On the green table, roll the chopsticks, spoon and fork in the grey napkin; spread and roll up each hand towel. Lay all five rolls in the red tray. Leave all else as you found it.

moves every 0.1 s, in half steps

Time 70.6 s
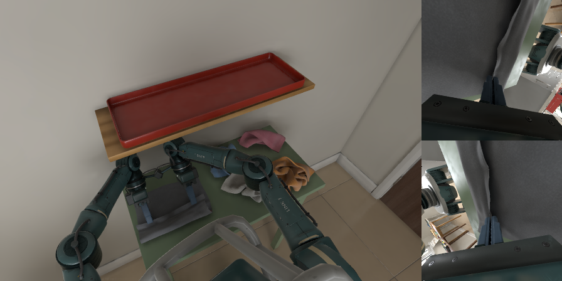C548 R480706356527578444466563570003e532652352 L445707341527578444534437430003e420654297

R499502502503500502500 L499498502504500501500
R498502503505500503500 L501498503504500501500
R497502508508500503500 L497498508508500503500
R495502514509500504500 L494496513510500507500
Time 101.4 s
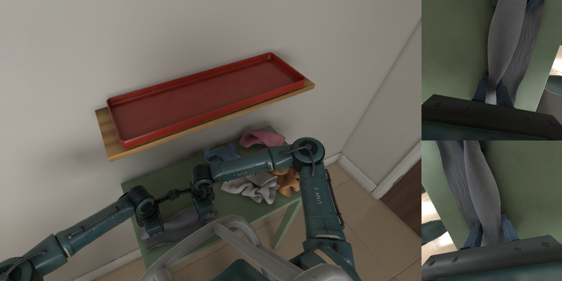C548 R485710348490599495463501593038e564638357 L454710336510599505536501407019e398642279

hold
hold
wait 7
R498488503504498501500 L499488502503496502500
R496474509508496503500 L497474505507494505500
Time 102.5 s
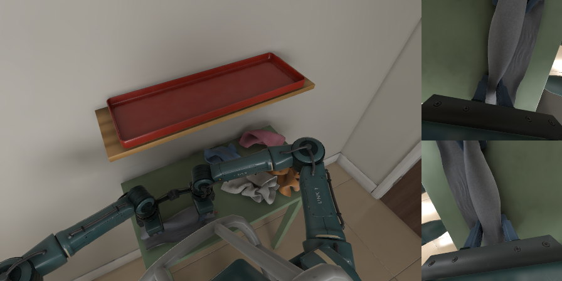C548 R485709348490599496463500593037e564638357 L454709336509599505537502407019e398642279

R495468511509494504497 L495468507509494504500
R494470513509496504500 L497468508508496503497
R493468514509496504497e503476495 L496468509509496504500e501474496
R491466520511496505500 L493468514511496505497
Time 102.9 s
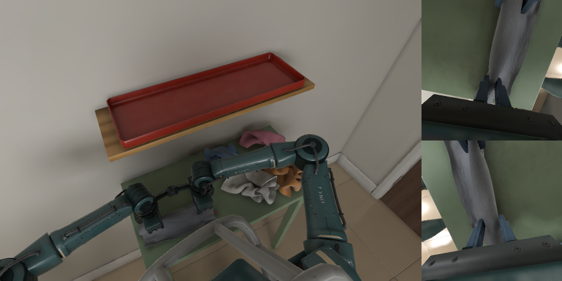C548 R484703351488599502460493592031e565634356 L453703337506599511540508409014e398637278

R490468522511496505497 L491468516511496505500
R490468522511496505500 L493468517511496505497
R491470520511496505497 L493470517511496505500
R495482511 L496482509508498503497
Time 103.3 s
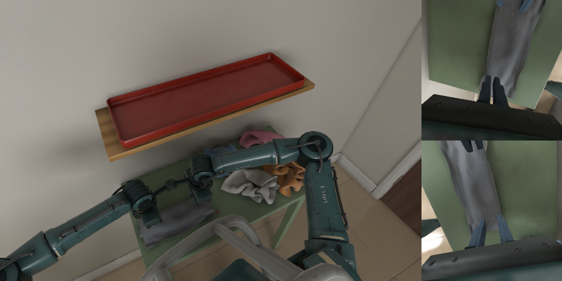C548 R482696355484598510458484589025e566630355 L452696341502598520542517411007e398633277

R498494503502500501497
L500500500
R500500500500500500497
hold
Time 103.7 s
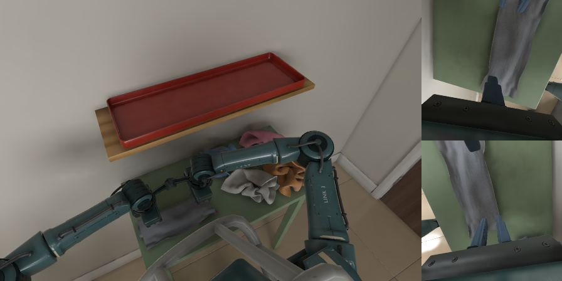C548 R481695356483598511457482589020e566630355 L451694342501597522543520412000e398633276

R500500500500500500497
hold
R500500500500500500497
hold
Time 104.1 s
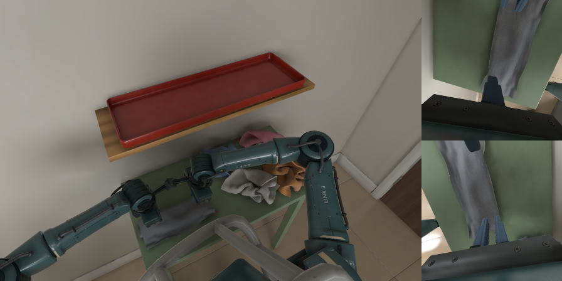C548 R481695356483598511457482589014e566630355 L451694342501597522543520412000e398633276

R500502500500500500497
hold
R500500500500500500497
hold
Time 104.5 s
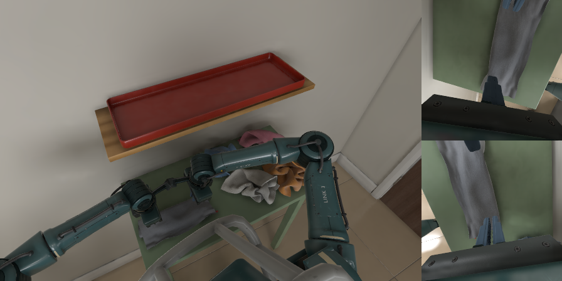C548 R481695356483598511457482589005e566630355 L451694342501598522543520412000e398633276

R500500500500500500497
R501504488497500498500 L498504489496500499507
R502516462488500489507 L494516462483500496500
R501526438481500482500 L490524437473498494500
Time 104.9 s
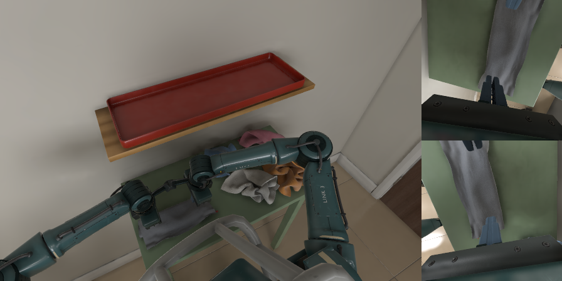C548 R481696353486599507457487589000e564630355 L451696338502599517543514411004e397634275

R501528431478500480500 L488528429468498493500
R503530439481500485500 L491530438473500494500
R504534462488500492500 L497534462485500497500
R505536482 L504536481
